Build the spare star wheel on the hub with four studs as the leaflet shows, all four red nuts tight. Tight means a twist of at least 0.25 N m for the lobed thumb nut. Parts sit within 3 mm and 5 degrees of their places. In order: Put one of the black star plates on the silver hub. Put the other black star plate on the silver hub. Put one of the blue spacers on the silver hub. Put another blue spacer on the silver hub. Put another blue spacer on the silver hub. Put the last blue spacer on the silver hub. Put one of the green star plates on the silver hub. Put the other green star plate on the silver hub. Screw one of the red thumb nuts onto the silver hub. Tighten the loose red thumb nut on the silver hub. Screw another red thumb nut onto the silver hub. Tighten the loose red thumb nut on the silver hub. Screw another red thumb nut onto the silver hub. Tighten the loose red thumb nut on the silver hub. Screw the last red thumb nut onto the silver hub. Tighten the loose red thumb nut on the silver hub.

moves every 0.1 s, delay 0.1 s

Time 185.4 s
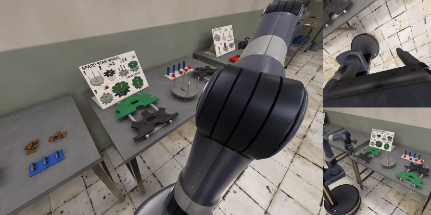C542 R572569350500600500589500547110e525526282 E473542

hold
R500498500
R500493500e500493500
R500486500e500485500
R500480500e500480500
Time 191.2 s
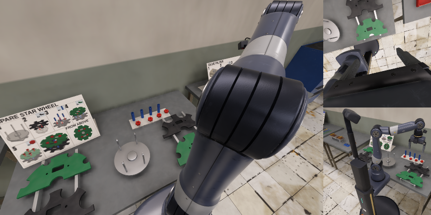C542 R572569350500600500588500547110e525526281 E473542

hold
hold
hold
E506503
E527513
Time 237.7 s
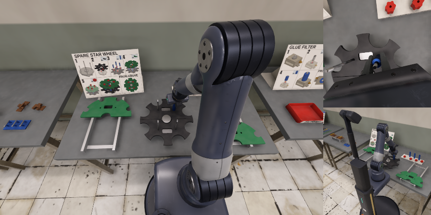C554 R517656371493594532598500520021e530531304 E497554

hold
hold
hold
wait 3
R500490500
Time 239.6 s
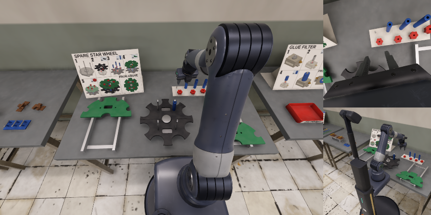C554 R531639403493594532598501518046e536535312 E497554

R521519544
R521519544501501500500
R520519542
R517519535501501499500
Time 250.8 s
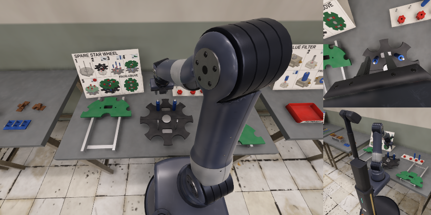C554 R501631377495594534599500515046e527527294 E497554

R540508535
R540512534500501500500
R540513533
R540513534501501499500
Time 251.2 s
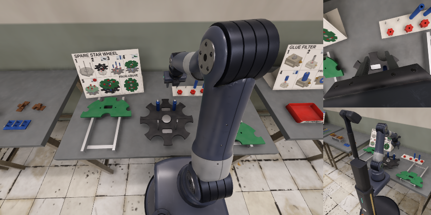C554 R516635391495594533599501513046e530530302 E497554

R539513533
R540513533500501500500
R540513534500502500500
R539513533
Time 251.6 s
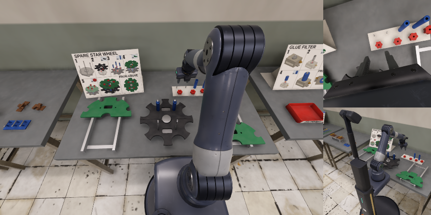C554 R535642408496594533599501512046e537539319 E497554

R539512533501501500500
R540512534501501500500
R539514533
R536515530
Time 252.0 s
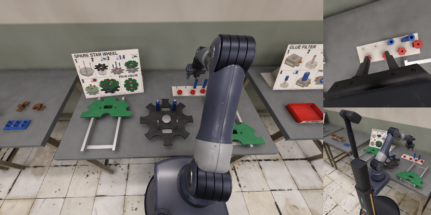C554 R550647422496594533599501511046e544547328 E497554

R530515525501501500500
R523514519
R513510510
R505506503
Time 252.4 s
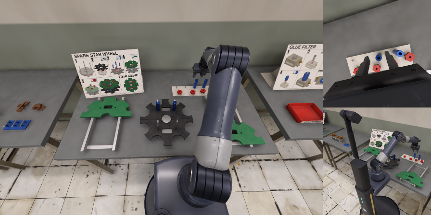C554 R562654432496594533600501510046e551561338 E497554

R500502500
hold
hold
hold
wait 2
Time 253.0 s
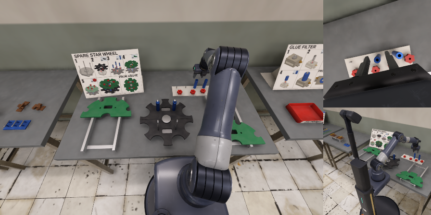C554 R562655432496594534600501510046e551561339 E497554

R499498499
hold
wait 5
R498508497
R497517496
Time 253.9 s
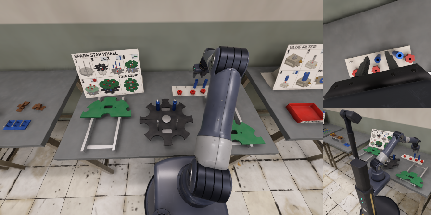C554 R562656432496594534600501510046e551561339 E497554

R498523497
R499525498
R500521499
R500514499
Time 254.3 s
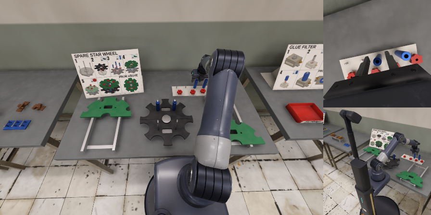C554 R561666432496594534600501510046e551564341 E497554

R500506499
R500502499
hold
R500499499500500500460
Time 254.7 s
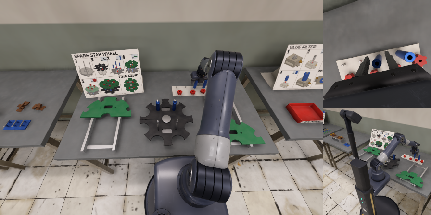C554 R561669432496594534600501510046e551567342 E497554

R500499499500500500460
R500499499500500500460
R500499499500500500466
hold
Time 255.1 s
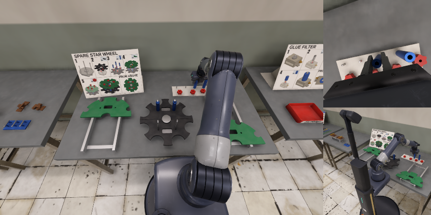C554 R561668432496594534600501510022e551567342 E497554

hold
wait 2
R500489499
R499478497
R494470486
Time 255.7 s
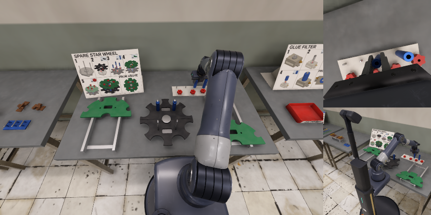C554 R561664431496594534600501510021e551564341 E497554

R488467473
R484468464
R481474458
R479477455
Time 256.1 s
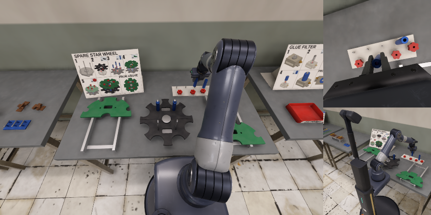C554 R556652419496594534600501510021e548552332 E497554

R479479455
R479480453
R479481452
R479481453
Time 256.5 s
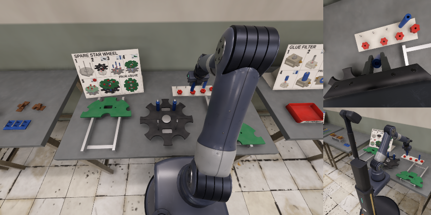C554 R545643396496594534600500510021e541534311 E497554

R478481454
R478482453
R479482453
R479482454
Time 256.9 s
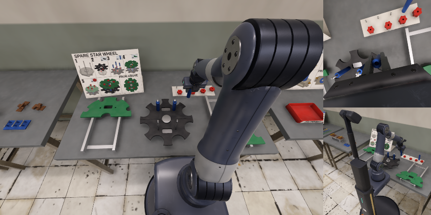C554 R537636379496594534600500510021e538527296 E497554

R479482454
R478482454
R479482455
R479483454
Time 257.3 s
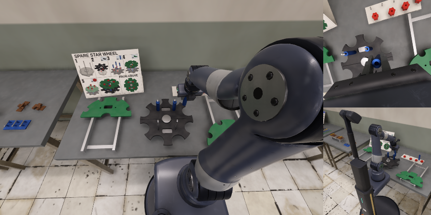C554 R528628358496594534600500510021e536522274 E497554

R479485455
R482490460
R486495469499500500500
R491500482
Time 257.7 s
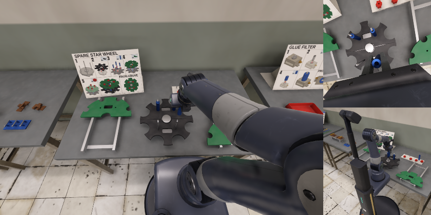C554 R520623340497594534600500510021e540523252 E497554

R496502494
R499502499
hold
hold
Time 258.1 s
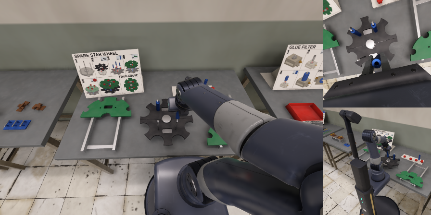C554 R518623337497594534600500510021e542524249 E497554

hold
hold
R501500501
R501500502
hold
hold
R501500500
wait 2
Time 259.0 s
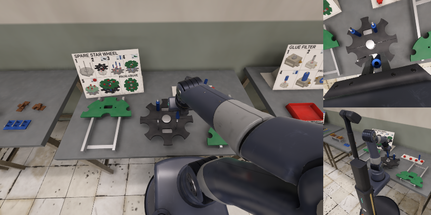C554 R518623337497594534600500510021e542524249 E497554

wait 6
R501506499
R501512499
R501513499
R501511499
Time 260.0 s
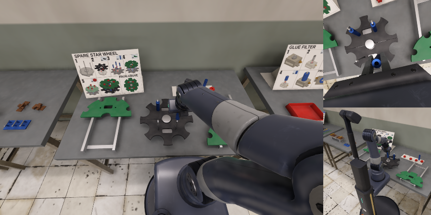C554 R519627337497594534600500510021e541523251 E497554

R501509500
R501508500
R501508500
R501508500
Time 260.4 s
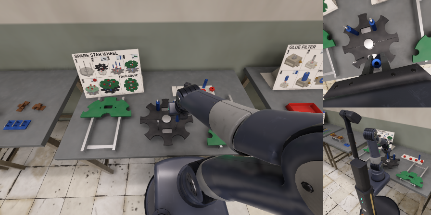C554 R519632337497594534600500510021e540523255 E497554

R500508500
R500507500
hold
R501501500
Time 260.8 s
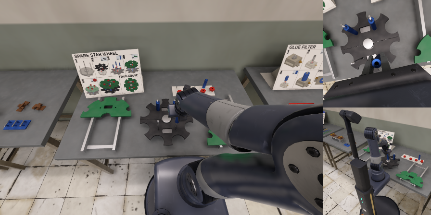C554 R519635337497594533600500509021e539522258 E497554

hold
hold
R500508499
R500518499
R501527500
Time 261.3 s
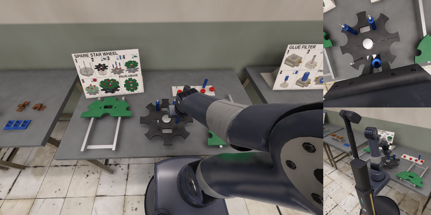C554 R519637337497594534600500510021e538522262 E497554

R501532500
R500531500
R500527499
R500520500
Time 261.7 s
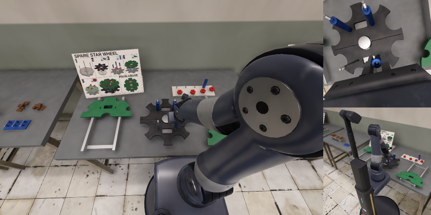C554 R519649337497594533600500509021e534522275 E497554

R501514500
R501506499
hold
hold
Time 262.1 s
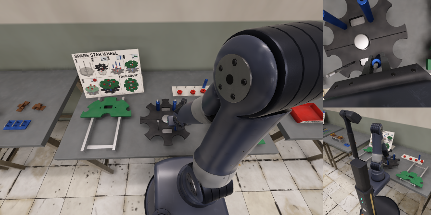C554 R519656337497594534600500509021e531524284 E497554

hold
R500500500500500500519
hold
hold
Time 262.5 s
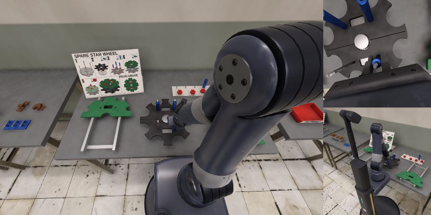C554 R519656337497594534600500509031e531524284 E497554

hold
hold
hold
R501490500
R501478500
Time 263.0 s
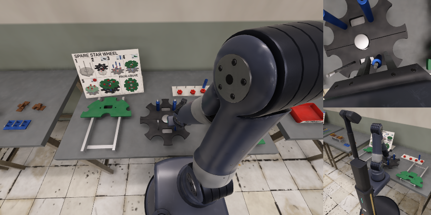C554 R519656337497594534600500509040e531524284 E497554

R501465500
R502457502
R508456511
R515462523500500500506
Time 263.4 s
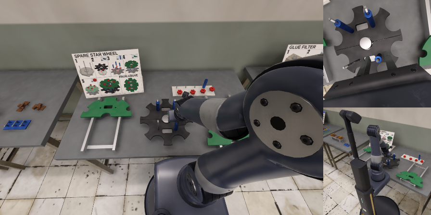C554 R519642337497594534600500509040e537522266 E497554

R522475534500501500500
R527490541
R529501545
R529506544500501499500
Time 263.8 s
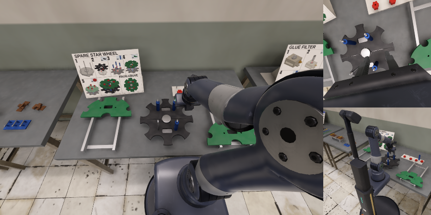C554 R529630353496594534600501509046e536522271 E497554

R529508544
R530508544
R530509544501501500500
R529509544
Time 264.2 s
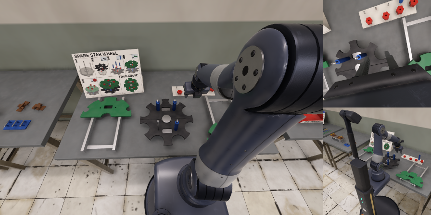C554 R542633373497594533600501508046e539525291 E497554

R528508543500501499500
R529508543
R529509544501501500500
R528510543501501500500
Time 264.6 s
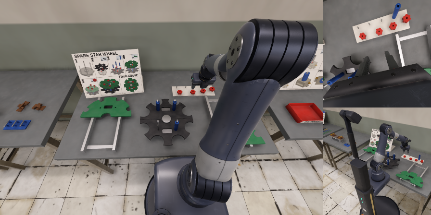C554 R554637392497594533600500507046e545533308 E497554

R529511543
R528511541
R528512542501501500500
R528513542
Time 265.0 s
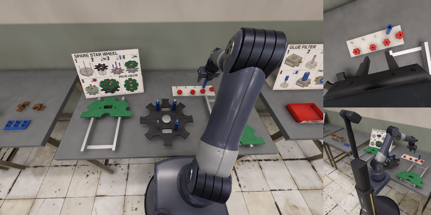C554 R566642411497594533600501506046e552544323 E497554

R528515542501501499500
R525518539
R519520530501501500500
R514519520
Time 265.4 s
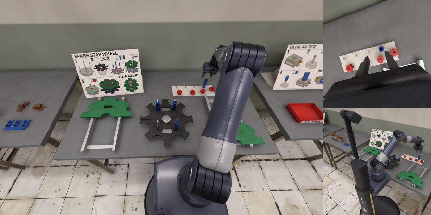C554 R577650429498594533600500505046e558561337 E497554

R507513510
R502507503
hold
hold
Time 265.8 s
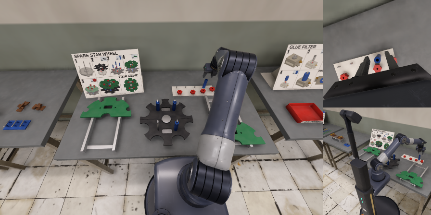C554 R580655433498594534600500505046e559565339 E497554

hold
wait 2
R499498498
hold
hold
